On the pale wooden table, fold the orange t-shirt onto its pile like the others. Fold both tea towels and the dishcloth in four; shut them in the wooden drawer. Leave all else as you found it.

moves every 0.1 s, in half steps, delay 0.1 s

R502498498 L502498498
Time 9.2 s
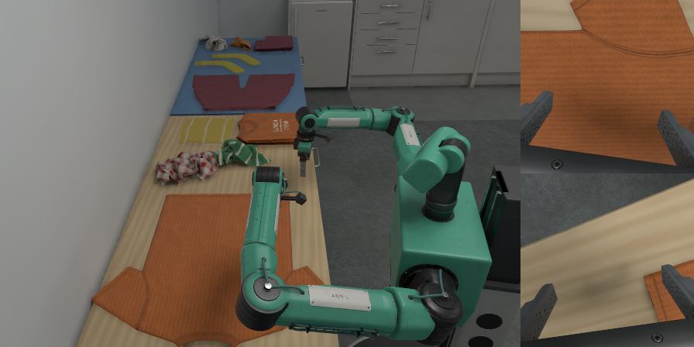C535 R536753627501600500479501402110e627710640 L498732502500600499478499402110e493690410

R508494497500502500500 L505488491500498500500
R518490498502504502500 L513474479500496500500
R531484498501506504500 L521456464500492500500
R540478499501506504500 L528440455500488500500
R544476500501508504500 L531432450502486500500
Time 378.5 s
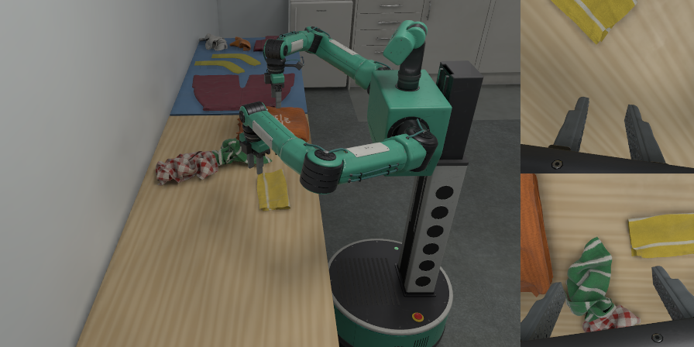C535 R509702671500600500514500401091e554664751 L488722580500600500562500421038e534668498

R498552471 L516502484500510500500
R496564465500504500493 L521504480500514500500
R497568463 L523504477500514500500
R495572463500504500492 L525504477500514500500
R495570463500504502500e473524476 L525504477500514500500
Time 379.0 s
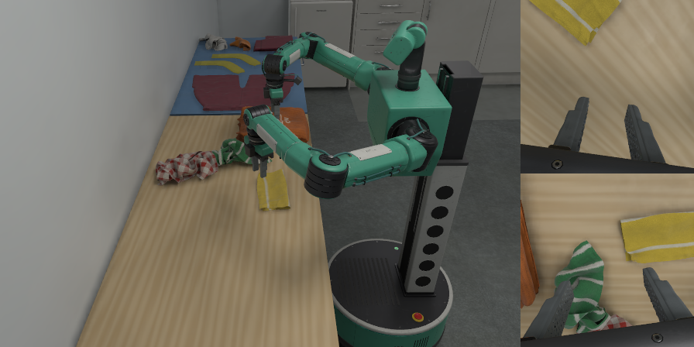C535 R508716664500600500512500401073e548670747 L492723575500600500554500416038e537669494

R496570465500504502492e475522477 L525504477500516500500
R496570467500504500500 L525504475500516500500
R496572469498504500489 L528504473500516500500
R496572471498504500500 L530504470500518500500
R495574475500504500497 L532506468498520500500
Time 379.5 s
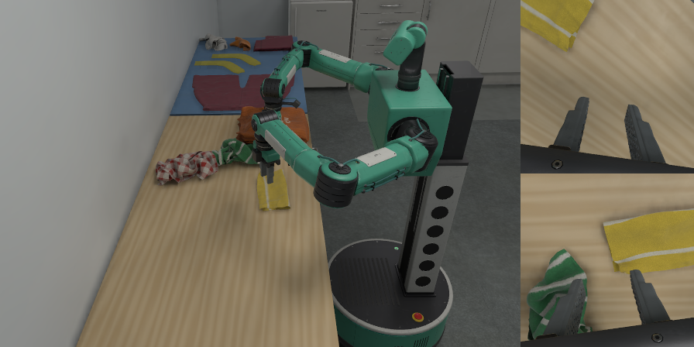C535 R506736655500600500508500400046e541677741 L498725569500600501541500409038e543671486

R497576479500504502500 L535506466498524502500
R498576482500502502497e483536478 L539508463500526500500
R498574486e484534480 L541508461500526500500
R496574485500500500497e486536480 L544508457500526500500
R495570489 L544510457500528500500e547512464
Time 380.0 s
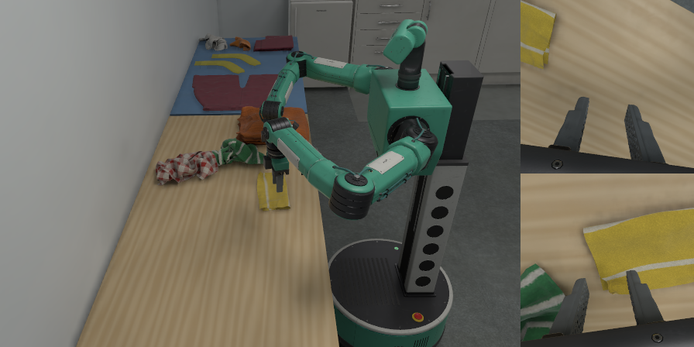C535 R505757649500600500506500400040e536687735 L508727559500600500520500402038e552674477

R495562493 L544508457498528500500
R497544496 L537506466498522500500
R500528500 L525504479500516500500
R498510502 L511500491
L506500499
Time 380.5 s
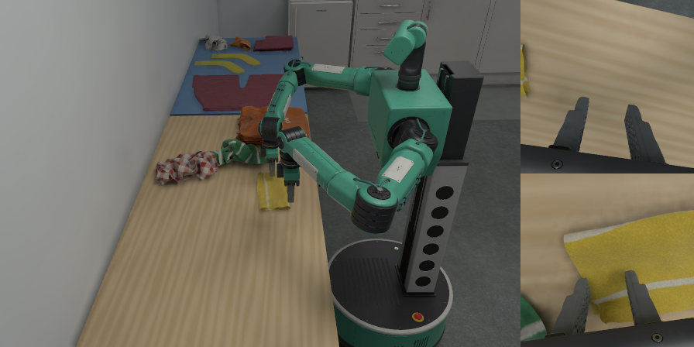C535 R504771647500600500506500400037e534694732 L517729549500600500498500400038e564677468

hold
L502498500
hold
hold
hold
R502498502
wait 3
R500508498
R497516496
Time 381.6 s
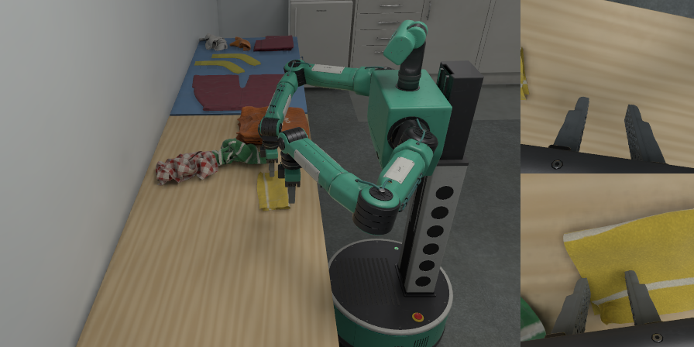C535 R503772647500600500506500400037e535695732 L518729548500600500498500400038e565677468

hold
R500502500500500502500
hold
hold
R502500500
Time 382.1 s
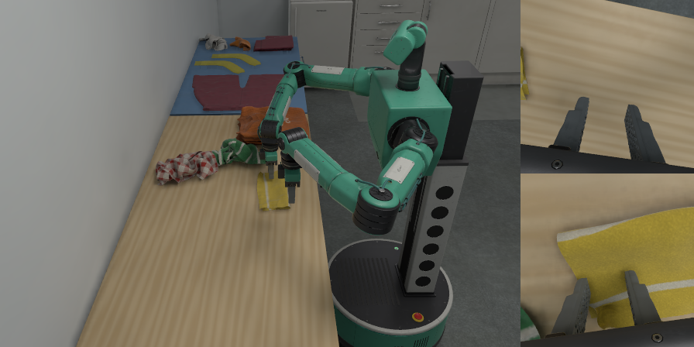C535 R503774647500600500506500400037e534696731 L518729548500600500497500400038e565677468

R502508500
R502518500
R502520500
R502518500
R502512502500500500497
